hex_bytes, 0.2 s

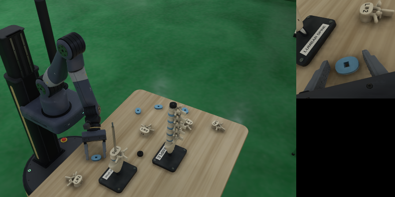R -248 1072 883, 12 61 -78, -99 0 -15, 69. Base. Camera 1089, 0 63 77, 100 0 0

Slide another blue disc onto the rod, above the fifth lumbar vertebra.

8047F9802800800800A09800800800
